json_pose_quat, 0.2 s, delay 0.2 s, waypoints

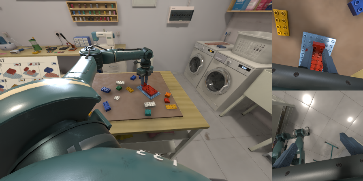R 302 -413 229, 0 0 -100, 0 -100 0, 110. L 520 404 58, -1 -1 -100, 99 -16 -1, 25. Base. Head 45 41. Camera 89 60 458, 53 53 -66, 71 -71 0
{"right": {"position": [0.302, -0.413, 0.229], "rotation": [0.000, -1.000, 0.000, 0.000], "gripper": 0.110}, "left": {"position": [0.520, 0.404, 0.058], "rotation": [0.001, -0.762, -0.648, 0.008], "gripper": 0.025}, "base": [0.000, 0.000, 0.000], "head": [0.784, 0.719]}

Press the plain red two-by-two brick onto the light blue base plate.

{"right": {"position": [0.301, -0.413, 0.229]}, "left": {"position": [0.520, 0.403, 0.049], "rotation": [0.005, -0.762, -0.648, 0.003], "gripper": 0.000}, "base": [0.000, 0.000, -0.001], "head": [0.780, 0.719]}
